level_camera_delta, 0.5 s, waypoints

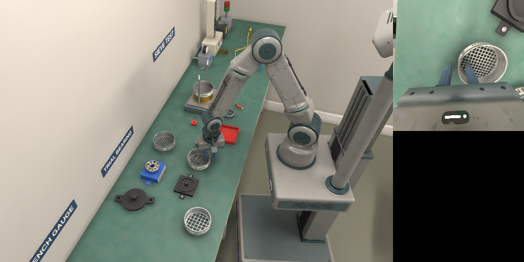R 52 1097 914, -1 100 0, -98 -1 -19, 30. Base. Camera 1927, 0 71 70, 100 1 0

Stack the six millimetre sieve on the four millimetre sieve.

R500500500499500500470 B500500500
